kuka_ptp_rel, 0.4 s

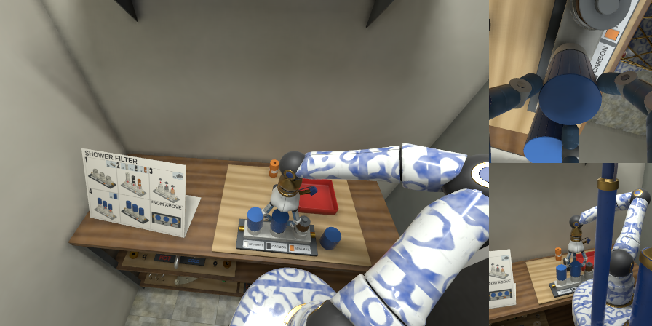R joints 54 54 83 130 -64 62 -101, 393 64 166, 0 1 -100, -98 20 0, 58, tips 0 -37 147, 32 17 147, -32 18 146. Torso joints 556. Base. Head 5 47. Camera 19 157 820, 68 5 -73, 8 -100 0

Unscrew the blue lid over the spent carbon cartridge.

PTP_REL {A1 -0.72, A2 -7.98, A3 -3.54, A4 -0.26, A5 6.71, A6 -6.06, A7 36.48}
GRIP(69.0)
SET_thumb({thumb_x 0.0, thumb_y -4.4, thumb_z 0.0})
SET_index({index_x 4.9, index_y 3.1, index_z -0.4})
SET_middle({middle_x -4.3, middle_y 2.7, middle_z 0.0})
SET_torso({t1 1.1})
